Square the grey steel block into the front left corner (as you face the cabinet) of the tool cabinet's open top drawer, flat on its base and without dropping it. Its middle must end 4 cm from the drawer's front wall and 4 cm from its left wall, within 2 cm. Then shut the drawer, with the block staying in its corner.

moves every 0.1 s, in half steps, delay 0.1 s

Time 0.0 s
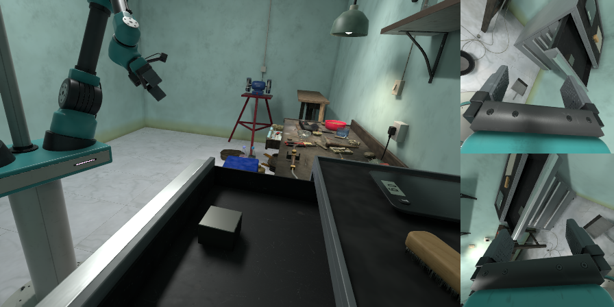C520 R376519346581544460441563450094 L441527462571561466508445417094

hold
L503500495500504500500
L507500485500508500500
L517502470501516498500
L528502452502526497500
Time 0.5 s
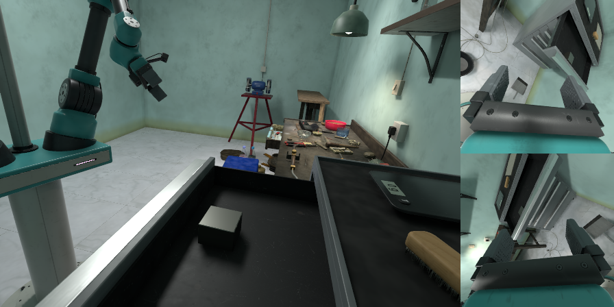C520 R376519346581544460441563450094 L442527460570561463505445417094

L536504435503536495500
L541504424505542496500
L542506420505546496500
L546508418505548496500
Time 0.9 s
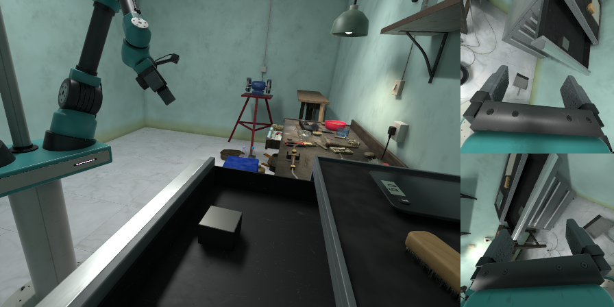C520 R376519346581544460441563450094 L450529445559561447480448417094

L544510419506548494500
L544510419506548494500
L543510418506548494500
L543512418507548493500
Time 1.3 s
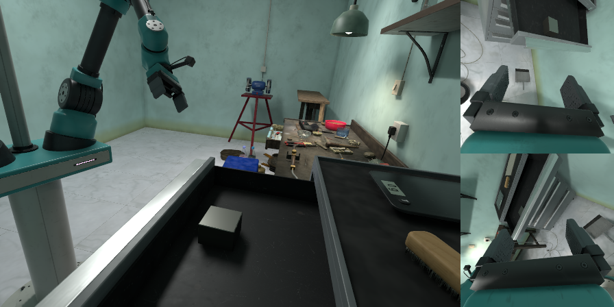C520 R376519346581544460441563450094 L459531428539562432449452428094

L543514421508548491500
L544518419510548492500
L544520419511548490500
L546522420511546490500
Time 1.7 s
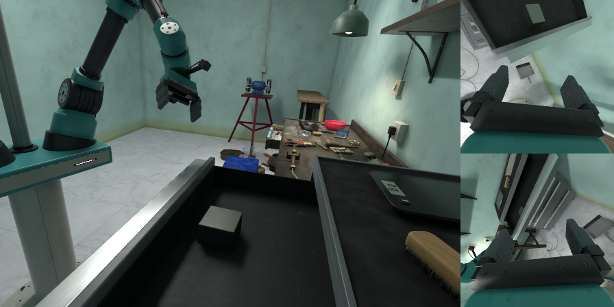C520 R376519346581544460441563450094 L469535410516565426424460448094

L547526419512548489500
L547528419513548487500
L547530419514546485500
L551534416515546484500
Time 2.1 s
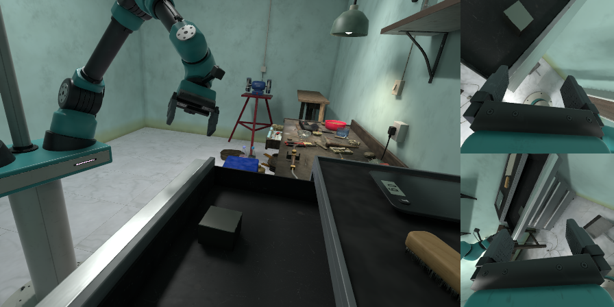C520 R376519346581544460441563450094 L479541393496572431407472476094

L552536415518544483500
L554538416519542481500
L553538417519540481500
L552538422517534480500
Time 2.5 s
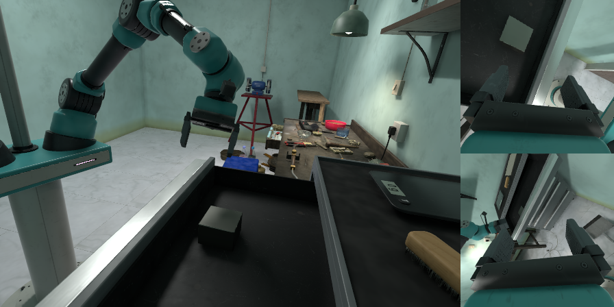C520 R376519346581544460441563450094 L490549374485582445401485506094

L545536429516528479500
L540532440514520483500
L531524456510512485500
L518516471505508489500
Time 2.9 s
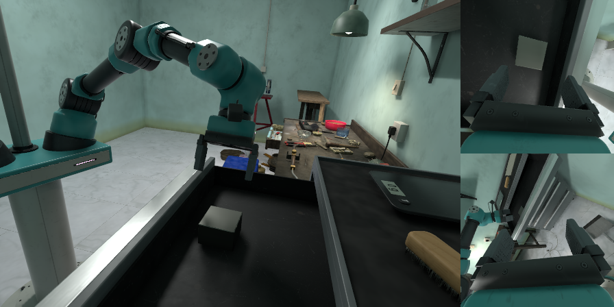C520 R376519346581544460441563450094 L499556361486590458403496524094

L510506485502504494500
hold
L501500498
hold
hold
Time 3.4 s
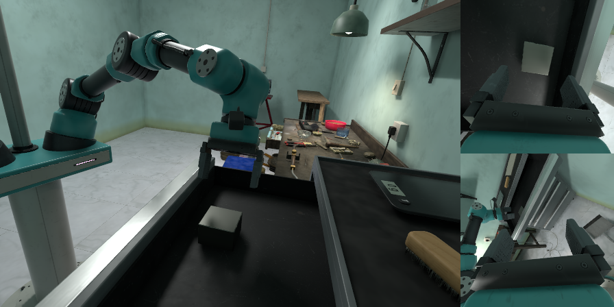C520 R376519346581544460441563450094 L501558358489591459404500527094

L499508497
L498518492
L495536485
L496550481
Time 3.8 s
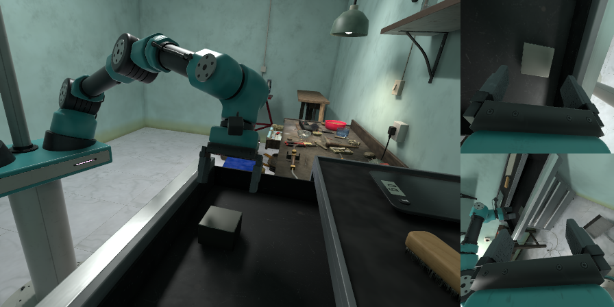C520 R376519346581544460441563450094 L500560357489591459404500526094

L495562475
L495562475
L493552477
L496540483
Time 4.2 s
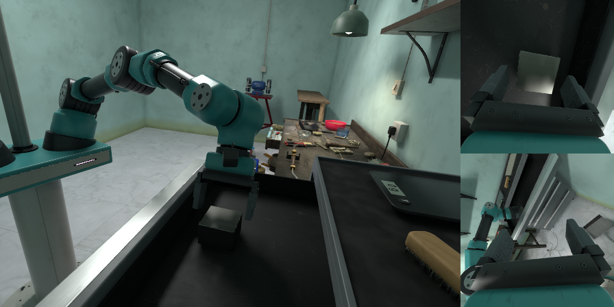C520 R376519346581544460441563450094 L499573352488591459404500527094

L497528486
L498518492
L499510494
hold
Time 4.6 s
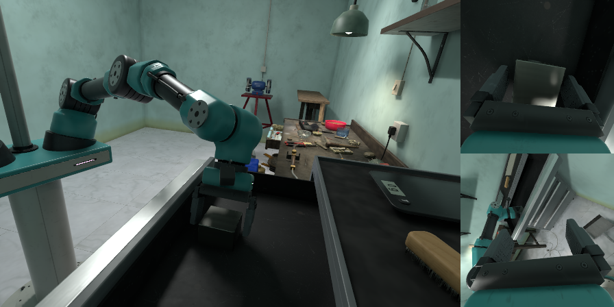C520 R376519346581544460441563450094 L498579349489591459404500526094

hold
L499500502500502500460
L500500500500502500460
L500500500500500500460
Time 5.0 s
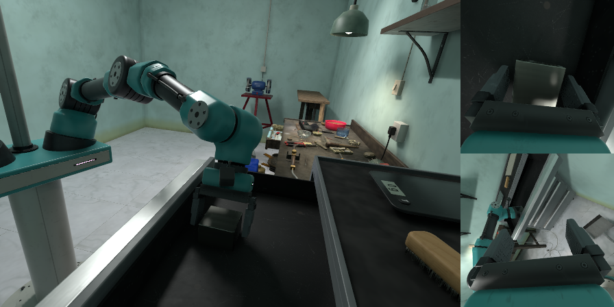C520 R376519346581544460441563450094 L498579349488591459404500527087

L500502500500498500460
L500500500500500500460
L500500500500500500490
L500500500500500500490
L500500500500500500490
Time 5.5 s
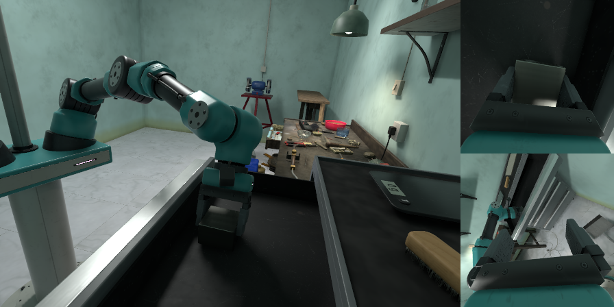C520 R376519346581544460441563450094 L498579349488591459404500527070

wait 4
L500490500
L501480506
L504472524
L509466546
L512472570498498499500
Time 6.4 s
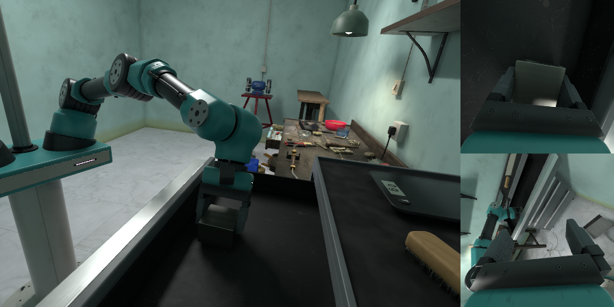C520 R376519346581544460441563450094 L498578351488591460404500527070

L515472588
L516476601500498500500
L515482600500496500500
L512490586
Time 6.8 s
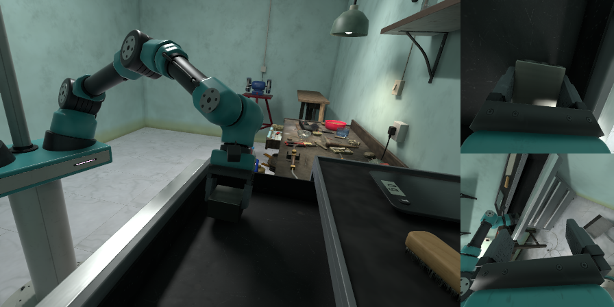C520 R376519346581544461441563449094 L502574368489591459403500526070

L511490576
L508488558
L505488537
L502490515
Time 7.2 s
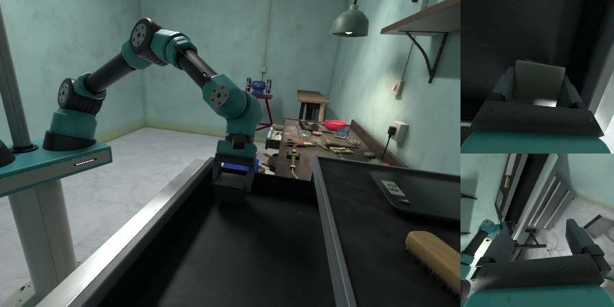C520 R376519346581544461441563450094 L504574384490591459403500524070

hold
hold
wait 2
L496492510
L494496517
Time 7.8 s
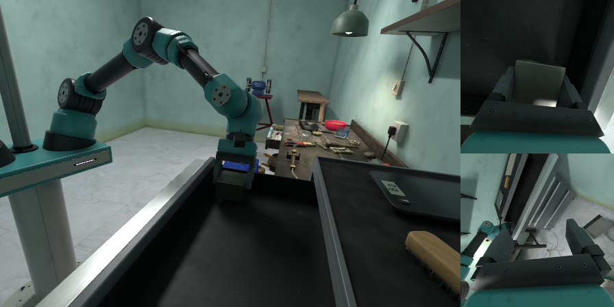C520 R376519346581544460441563450094 L504574386490591459403500525070

L490502527
L487506527
L492506521
L496504510
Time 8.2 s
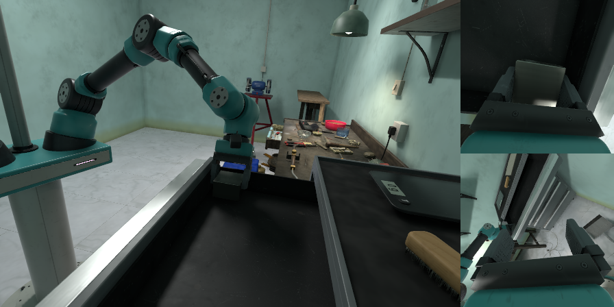C520 R376519346581544460441563450094 L502577391490591459403500525070

L500502504
L500506500500498500510
L501504498500498500505
L500506500500500500500
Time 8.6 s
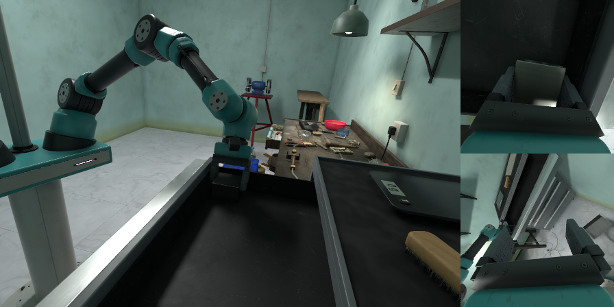C520 R376519346581544460441563450094 L502578392490591459403500524075

hold
hold
hold
hold
hold
